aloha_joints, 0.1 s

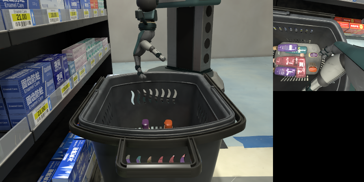R joints -29 60 91 19 113, 554 306 448, 5 66 -75, 18 -74 -65, 96, tips 15 -11 123, 21 104 124, 4 105 125. Torso joints 351. Camera 1119 862 648, -62 -71 -34, -74 67 -5
[-0.511, 1.055, 1.590, 0.329, 1.971, 1.00, 0.015, -0.011, 0.123, 0.021, 0.104, 0.124, 0.004, 0.105, 0.125, 0.351]

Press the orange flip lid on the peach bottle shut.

[-0.512, 1.050, 1.593, 0.331, 1.981, 1.00, 0.015, -0.013, 0.123, 0.021, 0.106, 0.124, 0.004, 0.106, 0.126, 0.351]
